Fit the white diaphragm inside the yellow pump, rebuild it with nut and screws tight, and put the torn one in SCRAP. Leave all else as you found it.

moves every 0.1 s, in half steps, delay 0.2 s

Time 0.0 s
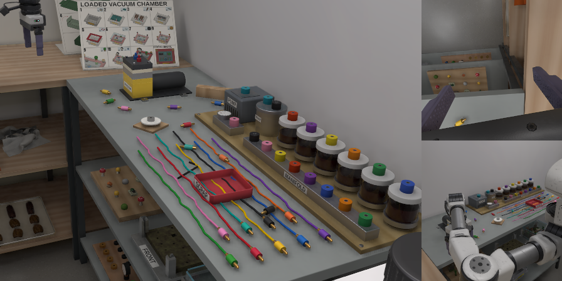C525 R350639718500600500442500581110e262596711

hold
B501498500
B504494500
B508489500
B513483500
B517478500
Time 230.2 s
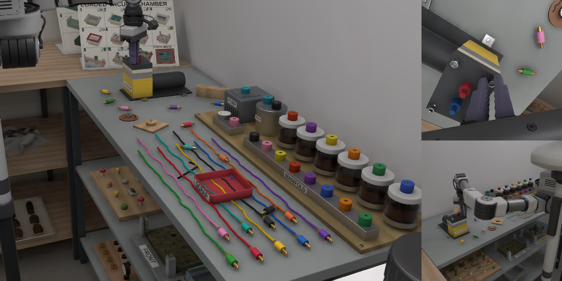C525 R439642706500600499459499409008e351592688

R500502500500612500500
R500502500501610498500
R500502500500610500500
R500502500500612500500e499520502
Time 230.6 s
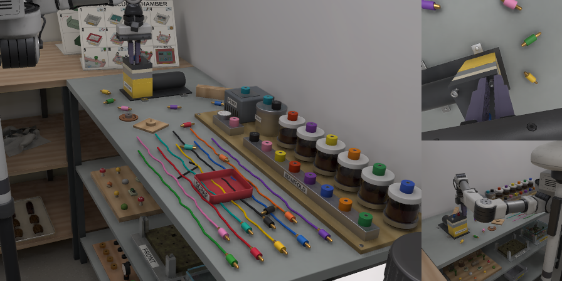C525 R439642706500600499405500470008e352595689

R500502500501612498500
R500502500500612500500
R500502500500608500510
R500502500500586500507
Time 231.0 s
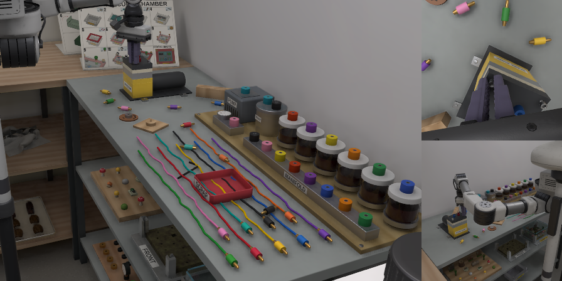C525 R439642706500600499414500550008e352598689

R500502500500560500500
R500502500500532500500
R500502500500512500500
hold
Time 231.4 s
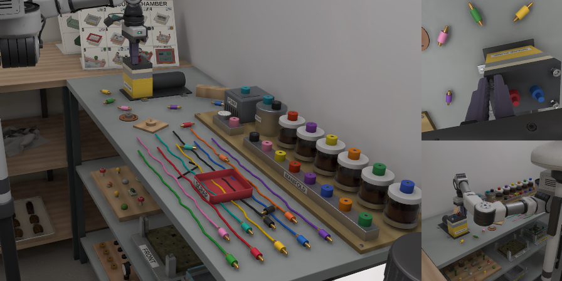C525 R439642706500600499455500589012e352599689

hold
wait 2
R500500500500464500500
R500500500500428500500
R500500500500406500500
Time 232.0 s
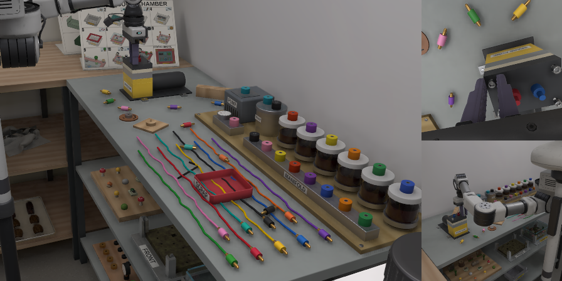C525 R439642706500600499457500590015e352599689

R500500500500394500500
R500498500500390500500
R500498500500388500500
R500500500500388500500e498496499
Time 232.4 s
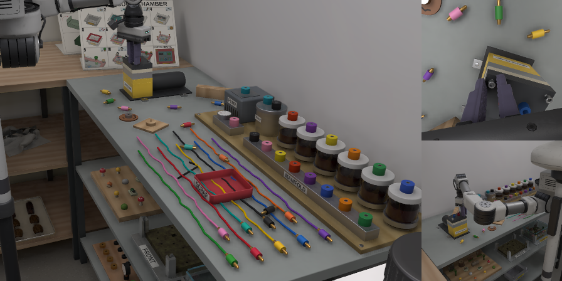C525 R439643706500600499411500545015e352598689

R500500500500388500500
R500500500500390500500
R500500500500390500500
R500500500500388500500
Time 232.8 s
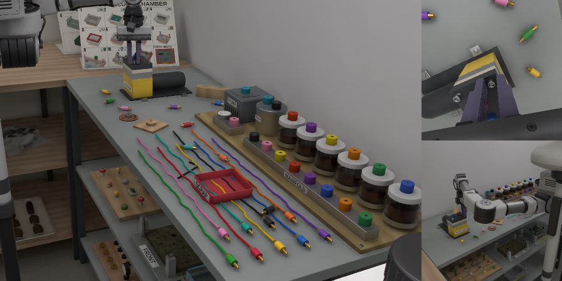C525 R439642706500600499407500464015e352596689

R500500500500388500500
R500500500500388500500
R500500500500388500500
R500500500501388498500
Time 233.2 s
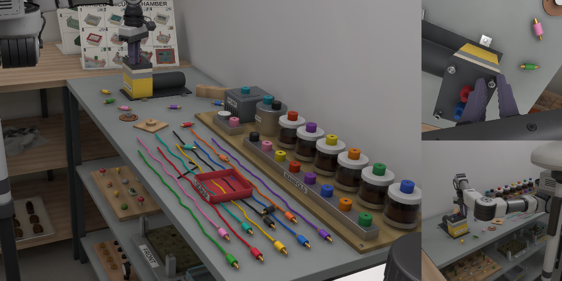C525 R439642706499600499474499403015e352592688

R500500500501390498500
R500500500500390500500
R500500500500388500500
R500498500500388500500
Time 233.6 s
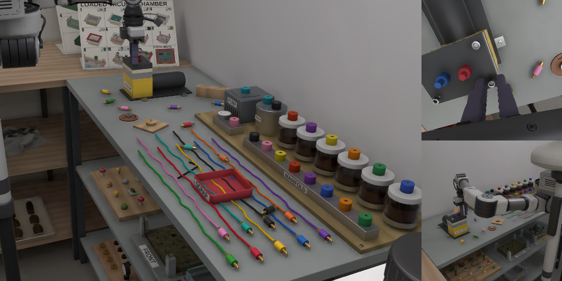C525 R439642706500600500545500411015e351589688

R500500500498388499500
R499500502500388500500
R499500502500390500500e500484496
R500500500500390500500
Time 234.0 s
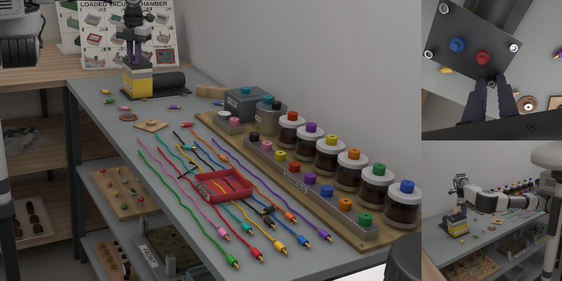C525 R439642706500600499597500474015e351584687

R500500500500388500500
R500498500500388500500
R500498500500394500484
R500500500500418500500
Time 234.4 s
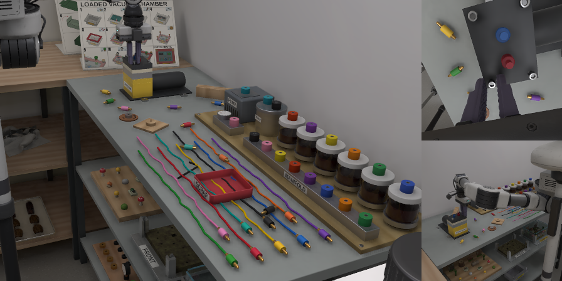C525 R439643706500600499584500554015e352580686

R500500500500452500500
R500500500500496500500
R500500500500536500500
R500500500500572500500
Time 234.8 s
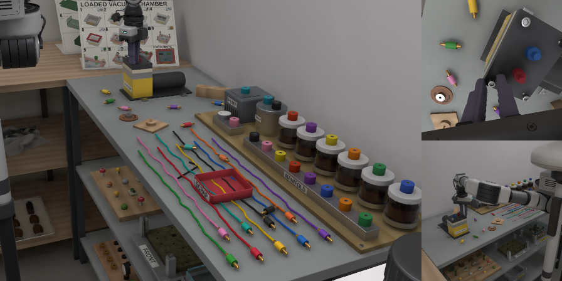C525 R439642706500600499539501592015e352575684

R500500500500598500500e495532509
R500500500500610500500
R500500500500612500500
R501502498500610500500
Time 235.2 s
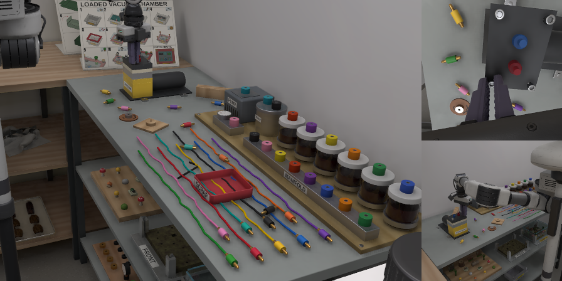C525 R439642706500600499577500564008e352579685

R501502498500610500500
R501502498500612500500
R498502499500612500500
R498502499500612500500
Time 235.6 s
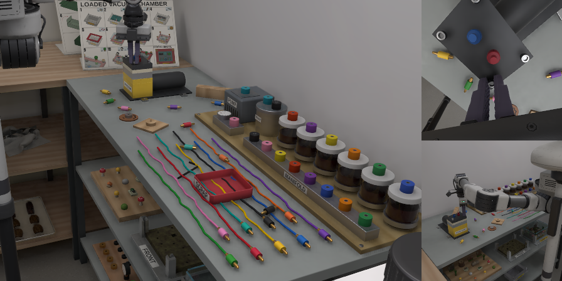C525 R439642706500600499599500487008e351584687

R498502499500610500500
R498502499500610500500e500524504
R498502499500612500500
R498502499500612500500
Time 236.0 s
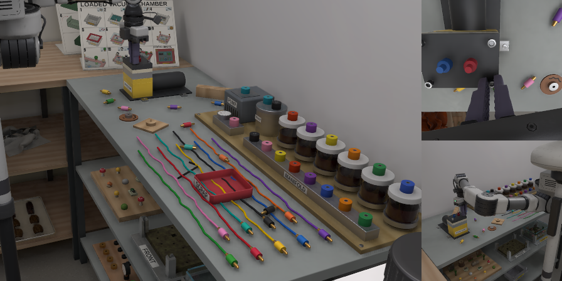C525 R439642706500600499556499417008e351588687

R498502499500612500500
R498502499500612500500
R498502499502610501500
R498502499500610500500
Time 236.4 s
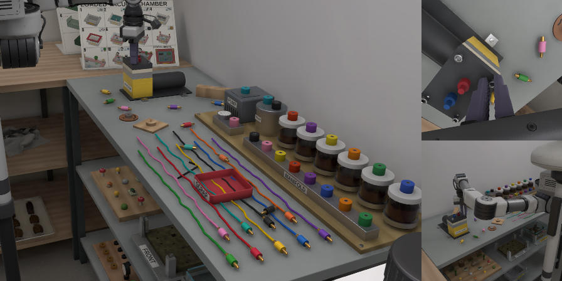C525 R439642706500600499476499403008e351592688

R500502500500612500500e501520503
R500502500500612500500
R500502500500612500500
R500502500500612500500
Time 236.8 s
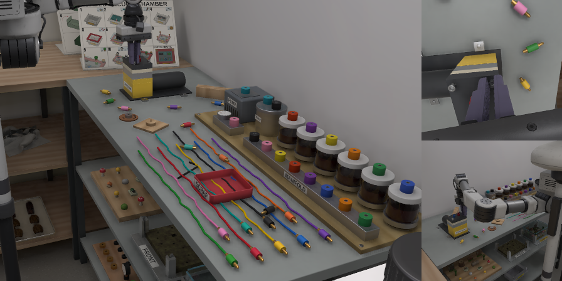C525 R439642706500600499412500452008e352595689

R500502500500612500500
R500502500501610498500
R500502500501608498510
R500502500500596500508
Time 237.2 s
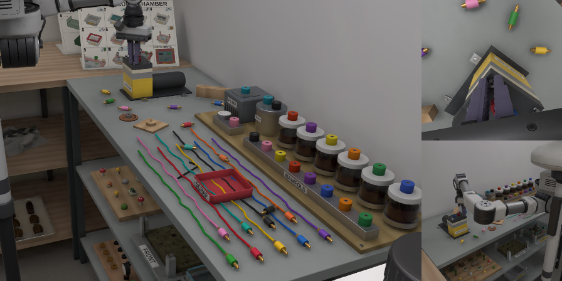C525 R439642706500600499406500534008e352598689

R500502500500578500500e502512501
R500502500500546500500
hold
hold
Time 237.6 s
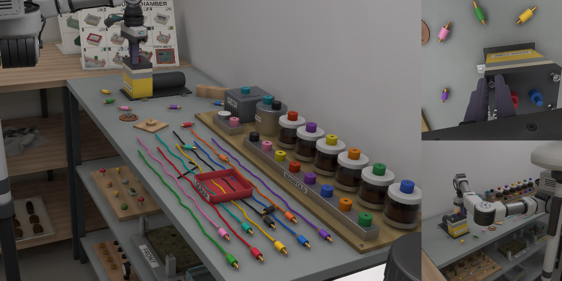C525 R438643706500600499450501587018e352600689

hold
hold
hold
R500500500500464500500
R500500500500428500500
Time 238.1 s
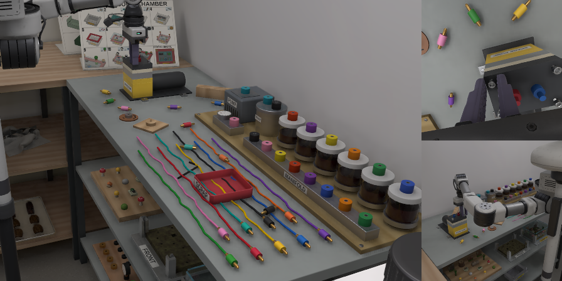C525 R438643706500600499456501590016e352600689

R500500500500406500500
R500500500500394500500
R500500500500390500500
R500500500500390500500
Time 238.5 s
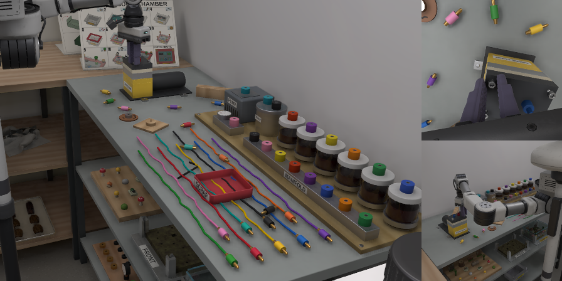C525 R439643706500600499416500554016e352599689

R500500500500388500500
R500500500500388500500e498492499
R500500500500388500500
R500500500500388500500
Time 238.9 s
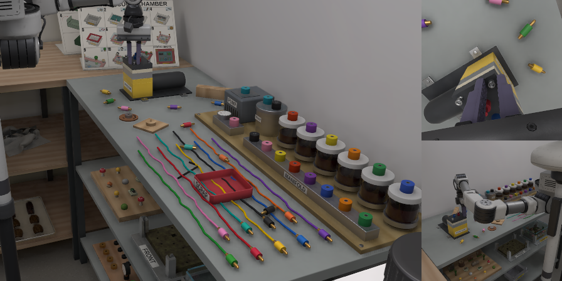C525 R439643706500600499404500474016e352596689

R500498500500390500500
R500498500500390500500
R500500500500388500500
R500500500500388500500
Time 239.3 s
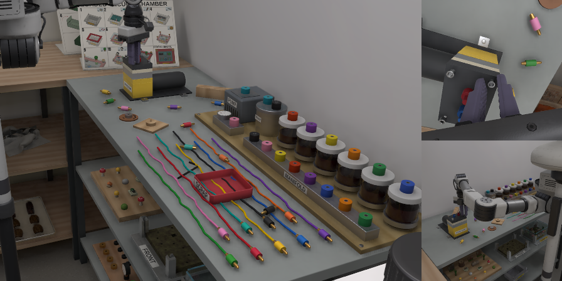C525 R439643706500600499454499411016e352593688

R500500500501388498500
R500500500501388498500e495492497
R500500500500390500500
R500500500500390500500
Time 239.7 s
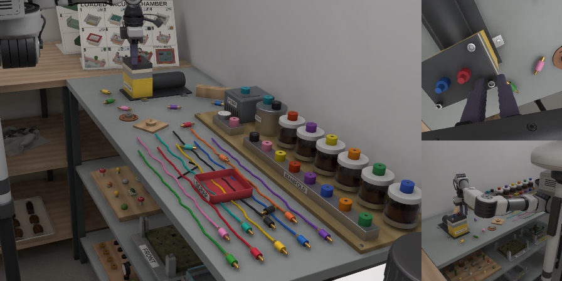C525 R439643706500600500536500407016e351590688

R500500500500388500500
R499500502500388500500
R499500502500388500500
R500500500500388500500
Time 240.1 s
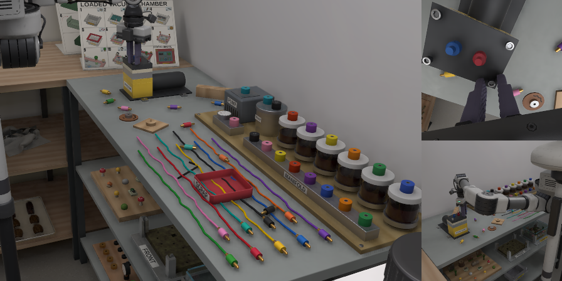C525 R439643706500600500593500464016e351587687

R500498500500390500500
R500500500500390500500
R500500500500388500500
R500500500500394500484
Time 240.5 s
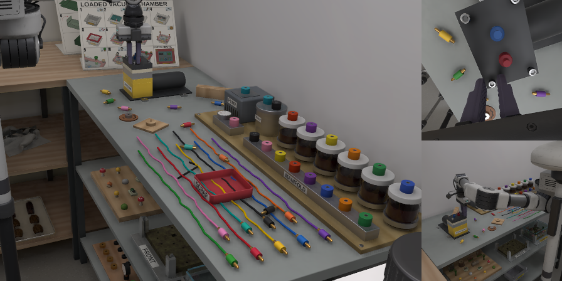C525 R438643706500600499589501545016e352581686

R500500500501418498500
R500498500501450498500
R500500500498494499500
R500500500499536502500
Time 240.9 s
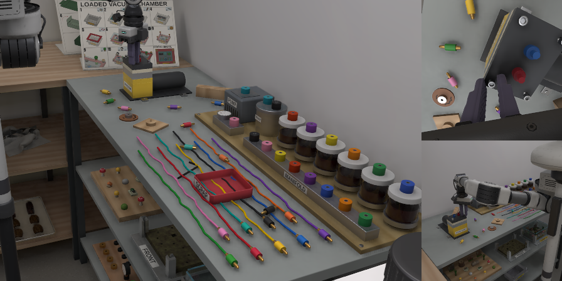C525 R439643706500600500541500591012e352576685

R500500500500574500500e498526508
R500500500500600500500
R500500500500610500500
R500500500500610500500
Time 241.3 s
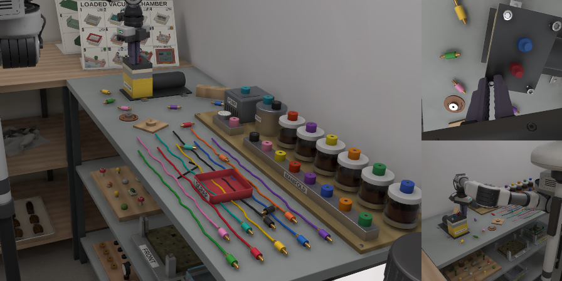C525 R439643706500600499570500572008e352578685

R500500500500610500500
R500500500500612500500
R500500500500612500500
R500500500500610500500e497530505
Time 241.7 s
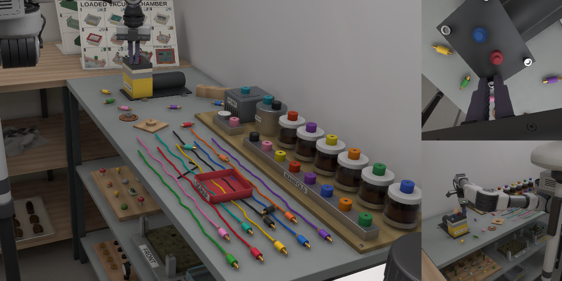C525 R439643706500600499600500497008e351583687

R500502500500610500500
R500502500500612500500
R498502499500612500500
R498502499500612500500
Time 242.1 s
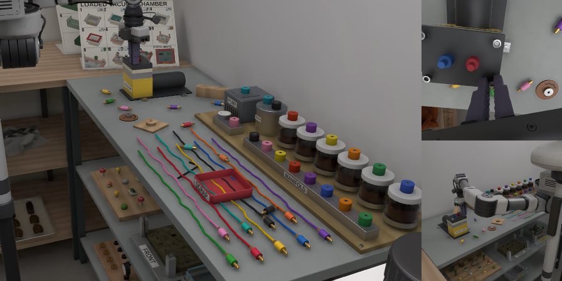C525 R439643706500600499556499417008e351590688

R500502500500612500500
R500502500501612498500
R500502500501610498500
R500502500500610500500
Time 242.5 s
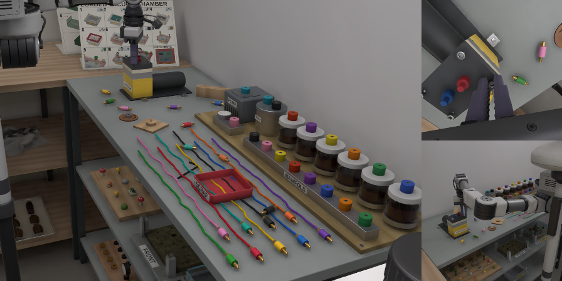C525 R439643706500600499487499401008e352592688

R500502500500612500500
R500502500500612500500
R500502500500612500500e499518502
R500502500501612498500
